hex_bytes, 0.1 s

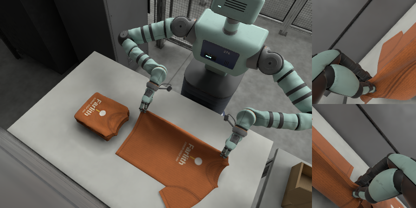R -42 936 549, -21 92 -34, -48 -40 -78, 0, tips 12 30 105, 18 42 105, 3 44 106. L 324 936 319, -21 92 -34, 48 40 78, 0, tips 13 -31 105, 18 -43 106, 4 -42 105. Base. Camera 1028, 2 85 53, 100 -2 0

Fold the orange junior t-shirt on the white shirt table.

7FF7E08067F8805802FFF80080080080080080080080080080281E8068097FE801FF1800800800800800800800800800800800800
